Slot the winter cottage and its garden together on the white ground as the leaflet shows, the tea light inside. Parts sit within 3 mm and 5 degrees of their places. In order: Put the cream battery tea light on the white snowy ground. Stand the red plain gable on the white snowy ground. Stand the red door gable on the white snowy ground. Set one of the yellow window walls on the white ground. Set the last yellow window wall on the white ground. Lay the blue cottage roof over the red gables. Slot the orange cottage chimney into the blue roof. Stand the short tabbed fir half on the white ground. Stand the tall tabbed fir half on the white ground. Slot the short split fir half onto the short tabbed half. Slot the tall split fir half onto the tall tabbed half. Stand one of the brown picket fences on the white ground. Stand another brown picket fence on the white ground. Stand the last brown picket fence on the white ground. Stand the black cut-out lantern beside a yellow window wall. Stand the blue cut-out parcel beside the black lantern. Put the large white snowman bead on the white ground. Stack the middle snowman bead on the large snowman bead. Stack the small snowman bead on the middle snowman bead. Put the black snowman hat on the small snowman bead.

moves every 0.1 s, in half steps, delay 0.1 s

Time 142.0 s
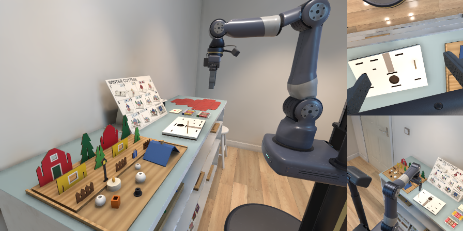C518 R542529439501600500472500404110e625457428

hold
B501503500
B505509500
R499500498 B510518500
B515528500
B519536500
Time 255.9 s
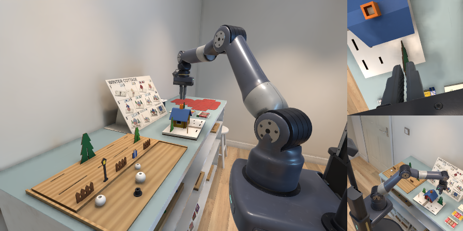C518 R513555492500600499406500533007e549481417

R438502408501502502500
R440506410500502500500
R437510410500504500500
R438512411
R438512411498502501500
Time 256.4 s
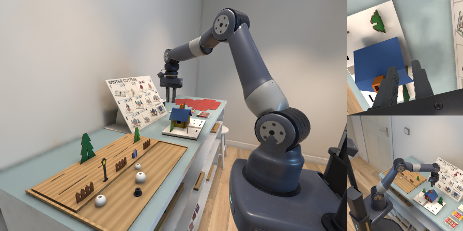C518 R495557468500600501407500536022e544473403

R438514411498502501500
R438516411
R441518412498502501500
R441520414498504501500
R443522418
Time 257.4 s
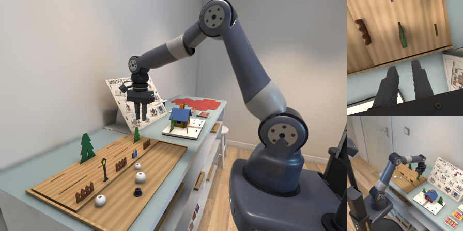C518 R464567426501600500408501539022e530473387

hold
R502500499
hold
hold
R503498500500502500500
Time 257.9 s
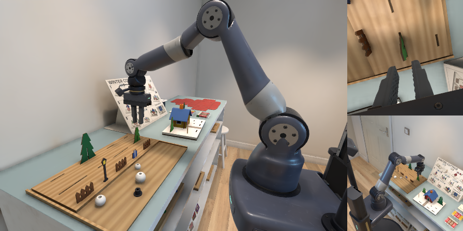C518 R462570423501600500408501539022e528474386

R503502500
R501520502
R502540503
R502544503
R503536500
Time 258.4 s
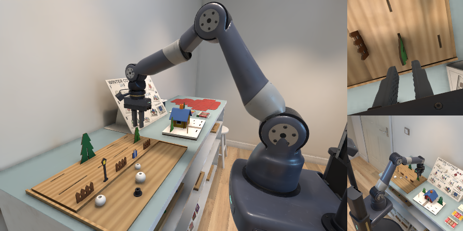C518 R462575423501600500408501540022e527475387

R502526499
R502516499
R502506499
hold
hold
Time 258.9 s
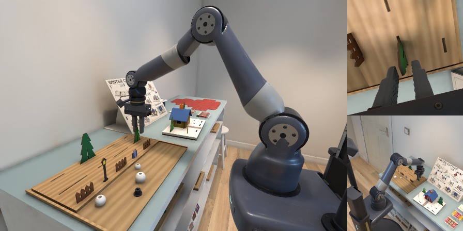C518 R462581423501600500408501540022e525477388

R503498500500500500478
hold
hold
hold
hold
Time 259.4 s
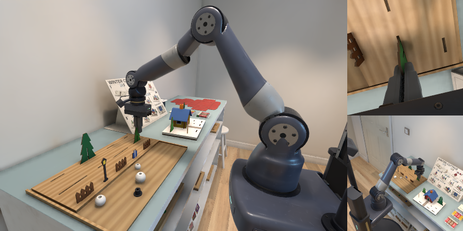C518 R462581423501600500408501540003e525477388

hold
R502496499
R502488499
R503482500
R503478500
R503484500
R500492500
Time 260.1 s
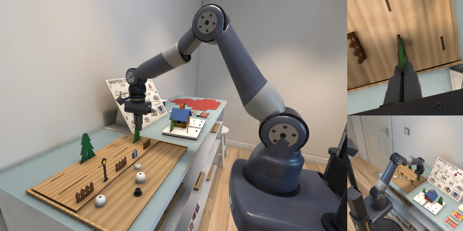C518 R462577423501600500408501540002e526476388

hold
hold
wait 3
R504500502
hold
hold
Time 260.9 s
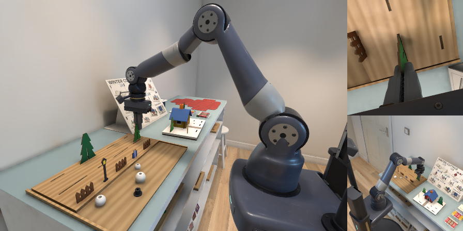C518 R462577423501600500408501540002e526476388

hold
R504482502500496500500
R509466505500490500500
R517460512501480502500
R522464518501470502500
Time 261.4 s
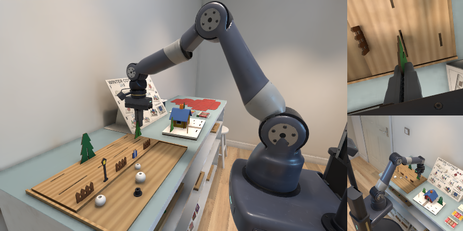C518 R463572424501600500406501535002e528475387

R527470522500464500500
R527474525500464500500
R526478523500464500500
R527480522500464500500
R527480522500464500500
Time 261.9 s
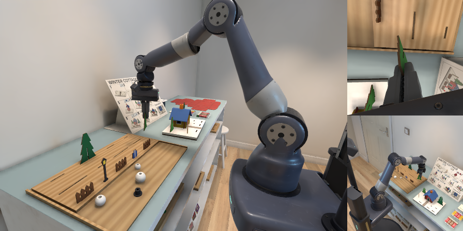C518 R470565430500600500400500502002e534471388

R527482522500466500500
R527484522502466499500
R527484522502464499500
R526484523500464500500
R526486523500464500500
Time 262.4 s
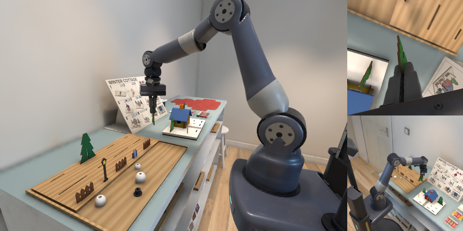C518 R476561435500600500404500472002e539469389

R527488522500466500500
R527488522500464500500
R527488522500464500500
R527488522500464500500
R527490522499464498500
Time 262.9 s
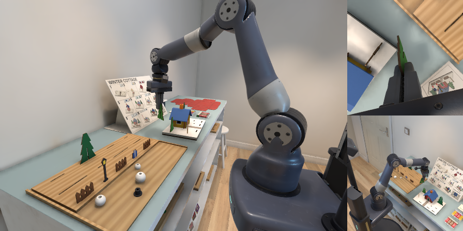C518 R484558442500600500421500438002e543467390

R524492521500466497500
R526492523502466499500
R527492522500464500500
R527494522500464500500
R526498523500466500500
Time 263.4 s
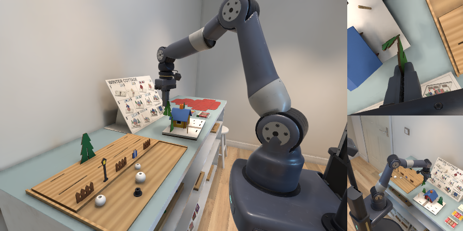C518 R491556448501600499446499416002e546467392

R523504520500468500500
R520510515500474500500
R512508509502484499500
hold
R502500499500500500500
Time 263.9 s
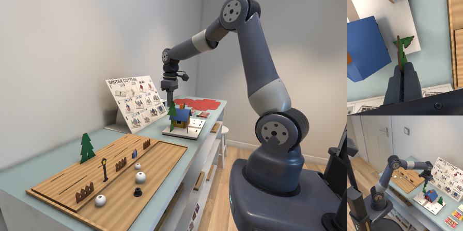C518 R496557452501600499467500406002e548467394

hold
hold
R502504499
R500510497
R500514497
R502516499
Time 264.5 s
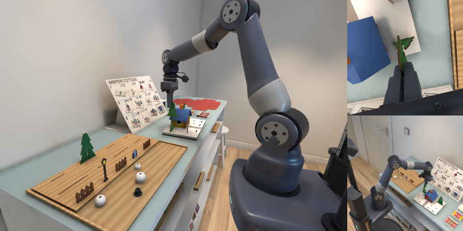C518 R496558452501600499467500406002e547467394

R502522499
R502528499
R502532499
R500532500
R500526500
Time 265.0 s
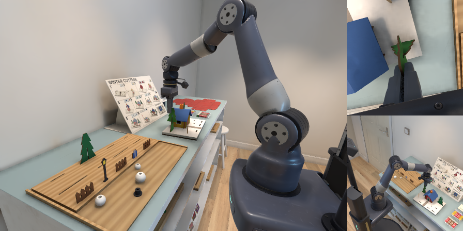C518 R496566452501600499467499406002e546469396

R502520499
R503522500
R501528502
R500530500
R502528499
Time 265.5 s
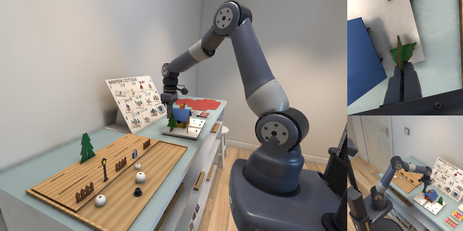C518 R496573452501600499467499406002e544470398

R502524499
R502516499
R502508499
hold
hold
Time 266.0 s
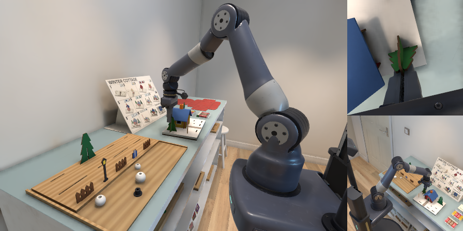C518 R496578452501600499467500406002e542472399

hold
hold
hold
hold
R502504499500500500511
hold
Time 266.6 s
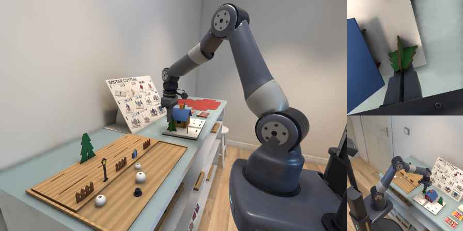C518 R496578452501600499467500406002e542472399

R500502500
hold
R500486500
R502466499
R498448494500502500500
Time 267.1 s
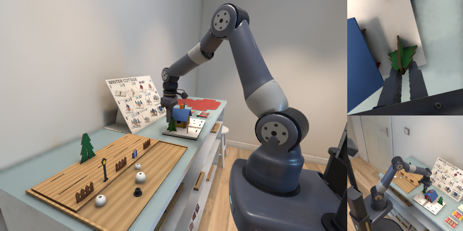C518 R496576452501600499467500406013e542472399

R489440486500508500500
R475444474500518500509
R459460458498528501500
R451474447498534501500
R447482445500538500500
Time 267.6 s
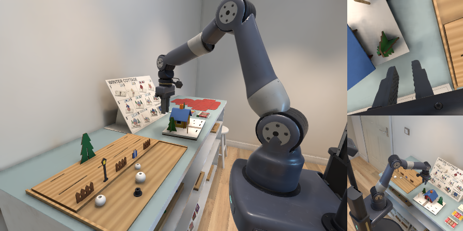C518 R489563445500600499452499412022e544468393

R447486445500538500500
R447488445501536502500
R447488445500536503500
R447490445498538501500
R448492447498538501500
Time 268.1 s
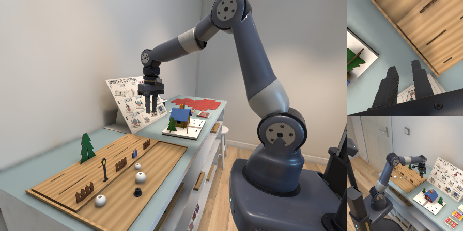C518 R474560431500600500424500435022e539468387

R448492447498536501500
R447494445498536501500
R448496447500536500500
R448494447500536500500
R450494445498536501500
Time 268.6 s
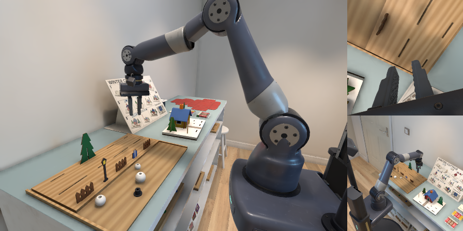C518 R458558416500600500406500465022e532471382

R448496447498538501500
R449498448498538501500
R448500447500536500500
R450500445500536500500
R450500445500536500500
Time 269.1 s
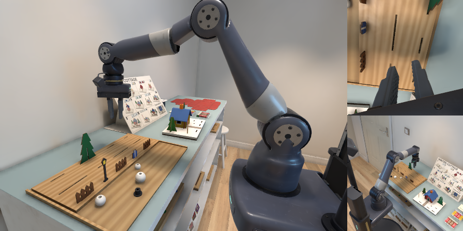C518 R445558403500600500400501496022e522476378

R448500447498536501500
R451502450498536501500
R453506450500534500500
R461510457500528500500
R471512469500522500500
